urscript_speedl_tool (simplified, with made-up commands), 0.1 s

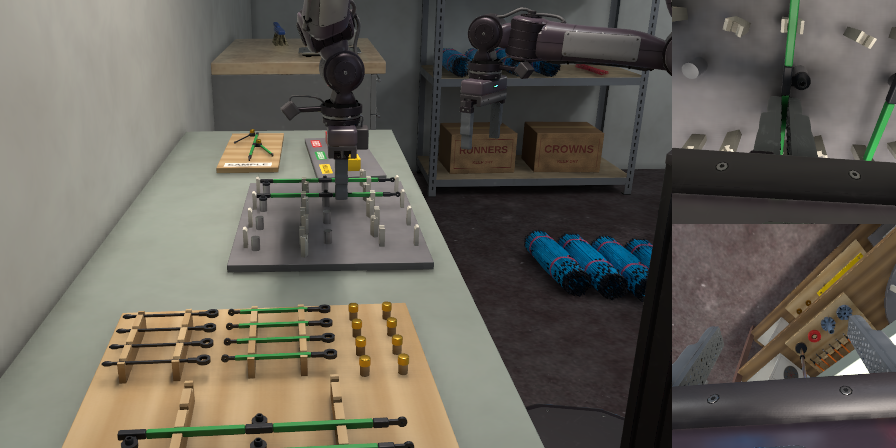R 295 331 1404, 0 100 0, -63 0 -78, 110. L 8 368 1159, 0 100 0, -3 0 100, 5. Base. Camera 412, 0 35 94, 100 0 0

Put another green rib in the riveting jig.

right: speedl(in_tool([0.000, 0.000, 0.000, 0.00, 0.00, 0.00]), a=5)
right: rq_move(0)
left: speedl(in_tool([0.000, 0.000, 0.000, 0.00, -0.03, 0.01]), a=5)
left: rq_move(221)
set_base([0.000, 0.000, 0.00])
